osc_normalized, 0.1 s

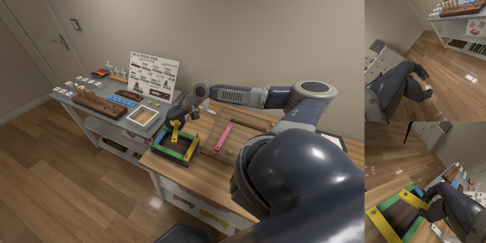R 470 -263 157, -2 0 -100, 64 76 -1, 19, tips 15 30 124, 23 63 125, 6 64 125, -10 43 56, -22 42 50. L 386 410 251, 0 0 -100, -99 -17 0, 32, tips 15 -23 124, 23 -70 125, 7 -70 125, -10 -40 66, -22 -39 59. Base. Head -34 46. Camera 99 -46 650, 57 -39 -72, -56 -83 0

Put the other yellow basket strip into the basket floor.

[0.121, 0.094, -0.005, -0.001, -0.004, -0.143, 0.91, 0.000, 0.000, 0.000, 0.000, 0.000, 0.000, 0.000, 0.000, 0.000, 0.000, 0.000, 0.000, 0.000, 0.000, 0.000, 0.000, 0.000, 0.000, 0.000, 0.000, 0.000, 0.33, 0.000, 0.000, 0.000, 0.000, 0.000, 0.000, 0.000, 0.000, 0.000, 0.000, 0.000, 0.000, 0.000, 0.000, 0.000, 0.000, 0.000, 0.000, 0.000, 0.000]
